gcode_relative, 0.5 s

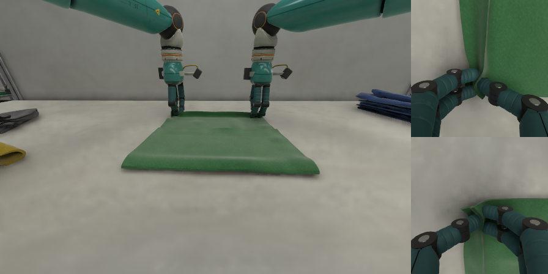R 644 -157 816, 1 -2 -100, -100 3 -1, 0, tips 0 -7 140, 12 10 144, -12 9 143. L 655 94 816, 0 0 -100, -100 4 0, 0, tips 0 6 140, 12 -9 143, -12 -9 143. Base. Head 0 25. Camera 188 0 945, 91 0 -42, 0 -100 0

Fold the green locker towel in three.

T1 G91 G1 X-6.0 Y0.7 Z-1.5
T1 M100 (thumb) 0.0 8.0 -5.8
T1 M100 (index) 0.0 -8.6 -4.0
T1 M100 (middle) 0.0 -8.2 -4.0
T2 G91 G1 X-6.0 Y0.1 Z-2.7
T2 M100 (thumb) 0.0 -7.5 -5.3
T2 M100 (index) 0.0 7.1 -3.5
T2 M100 (middle) 0.0 7.3 -3.4
